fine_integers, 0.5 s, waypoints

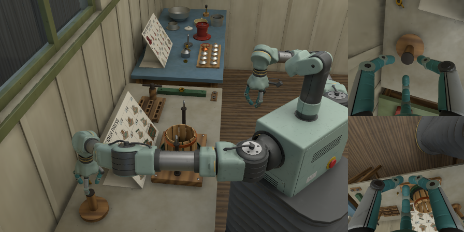R 402 -229 1046, 0 0 -100, -6 100 0, 14, tips 0 -15 147, 13 8 147, -14 8 147. L 568 552 887, 9 9 -99, -2 -100 -10, 56, tips 0 36 147, 31 -18 147, -31 -18 147. Base. Camera -409 815 1926, 65 -47 -60, -60 -80 -2
40172,-22905,104601,907,-31369,4,1428,0,-1500,14659,1271,774,14677,-1357,756,14657,56781,55231,88730,-30428,344,-1360,5553,0,3583,14692,3100,-1811,14666,-3059,-1813,14679,0,0,0

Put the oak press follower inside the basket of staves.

40186,-22943,104587,907,-31367,0,1423,0,-1540,14665,1311,804,14681,-1327,808,14645,56825,55442,87109,-30445,595,-1474,5592,0,3571,14693,3078,-1834,14701,-3084,-1836,14686,17,3,-3
